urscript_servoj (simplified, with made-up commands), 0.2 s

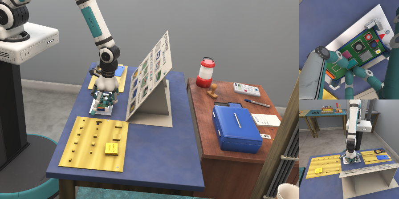R joints 1 37 113 2 33 -18, 531 0 14, -5 2 -100, 96 28 -4, 16, tips 0 -16 132, 112 -37 129, 9 13 132, -9 13 132, -111 -36 131. Torso joints 675. Base. Camera 1024 -1135 786, -21 84 -51, 94 31 12
servoj([0.0115, 0.6459, 1.9653, 0.0319, 0.5779, -0.3223])
rq_move(229)
set_thumb([0.000, -0.016, 0.132])
set_index([0.112, -0.037, 0.129])
set_middle([0.009, 0.013, 0.132])
set_ring([-0.009, 0.013, 0.132])
set_little([-0.111, -0.036, 0.131])
set_torso([0.675])
set_base([0.000, 0.000, 0.0000])

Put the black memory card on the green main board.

servoj([0.0078, 0.6386, 1.9799, 0.0323, 0.5694, -0.3187])
set_index([0.112, -0.037, 0.130])
set_ring([-0.010, 0.014, 0.132])
set_little([-0.113, -0.037, 0.129])
set_base([0.000, 0.000, 0.0001])
